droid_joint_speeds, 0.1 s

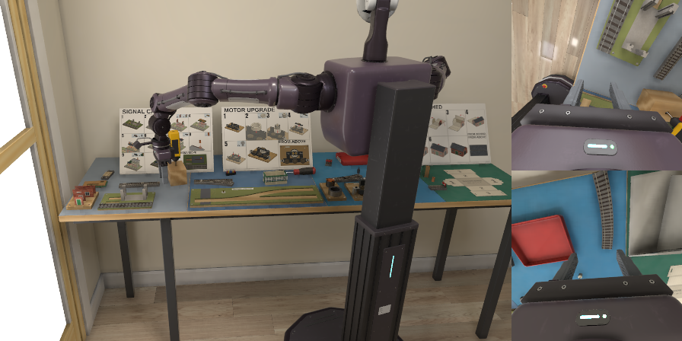R joints 94 51 -124 57 -64 18 -63, 539 -488 106, 0 0 -100, -31 -95 0, 73. L joints 100 72 -126 62 -68 15 -6, 430 609 119, 0 0 -100, 100 3 0, 49. Torso joints 797. Base. Camera -1072 812 792, 86 -33 -40, -35 -94 1

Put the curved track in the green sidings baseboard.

[-0.43, -0.42, -0.09, -0.83, 0.24, 0.38, -0.15, 0.33, 0.04, 0.06, 0.01, 0.07, -0.02, -0.05, 0.00, 0.55, 0.000, 0.000, 0.000, 0.00]
